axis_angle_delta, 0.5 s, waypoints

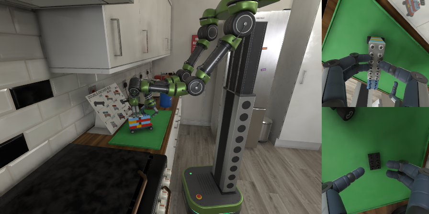R 561 -45 955, 15 -4 -99, 94 -31 15, 43, tips 0 -31 130, 12 30 131, -12 29 131. L 653 120 1032, 1 -1 -100, 28 -96 1, 16, tips 0 15 126, 12 -18 130, -12 -18 130. Base. Camera 558 1092 1460, -8 -93 -35, -100 9 0

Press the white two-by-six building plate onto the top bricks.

right position: 0.2 0.0 -0.1; rotation: -0.10 0.99 0.01 0.1; gripper: 4.4; thumb: 0.0 0.0 0.0; index: 0.0 0.0 0.0; middle: 0.0 0.1 -0.1
left position: -0.3 0.0 -2.6; rotation: 0.73 0.68 -0.01 1.1; gripper: 0.1; thumb: 0.0 -1.5 -0.9; index: 0.0 1.5 -0.7; middle: 0.0 1.6 -0.7
base: 0.0 0.0 0.0
